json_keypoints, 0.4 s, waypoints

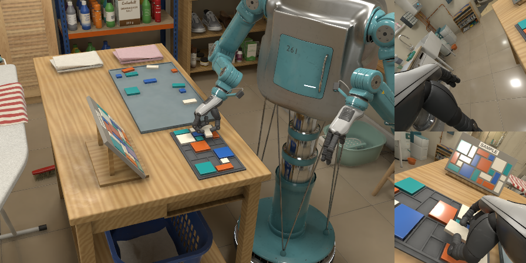R 384 -203 880, 17 25 -95, 83 -56 0, 11, tips 18 28 107, 18 64 108, 6 45 63. L 361 252 1006, -3 0 -100, -100 0 3, 96, tips 15 12 123, 21 -106 124, 4 -106 125. Base. Camera 1524 619 1782, -67 -51 -54, -62 78 3
{"right": {"points": [362.9, -233.2, 994.7, 371.0, -194.5, 880.3, 396.6, -211.8, 880.4], "thumb": [17.5, 28.3, 107.0], "index": [17.6, 63.7, 108.2], "middle": [6.1, 44.6, 62.7]}, "left": {"points": [364.1, 252.2, 1125.7, 302.9, 251.9, 1007.3, 418.8, 252.0, 1004.2], "thumb": [15.1, 12.0, 123.1], "index": [21.2, -105.7, 124.2], "middle": [4.1, -106.2, 125.3]}, "base": [0.0, 0.0, 0.000]}

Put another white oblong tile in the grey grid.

{"right": {"points": [371.6, -219.6, 986.4, 381.5, -182.7, 872.2, 398.7, -192.9, 872.2], "thumb": [17.5, 33.6, 104.2], "index": [19.0, 55.8, 104.3], "middle": [6.1, 44.6, 62.6]}, "left": {"points": [363.9, 252.2, 1125.7, 302.7, 251.8, 1007.4, 418.7, 251.9, 1004.2]}, "base": [-0.1, 0.5, 0.000]}
